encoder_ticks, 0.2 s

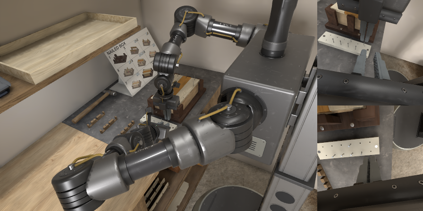R joints 103 -6 -110 103 -68 8 99, 421 22 891, 1 -2 -100, -99 -16 0, 3. L joints 81 55 -115 133 -8 -6 -116, 390 97 914, 14 -86 -49, -99 -16 0, 18. Torso joints 705. Base. Camera -36 672 1589, 48 -62 -62, -83 -56 -9
3219,1977,800,3221,1273,2137,3179,3,2972,2676,736,3556,1962,1977,732,18,705,0,0,2048

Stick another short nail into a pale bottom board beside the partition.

3266,2034,843,3274,1257,2176,3180,0,2966,2636,746,3549,1964,1949,750,18,705,0,0,2048
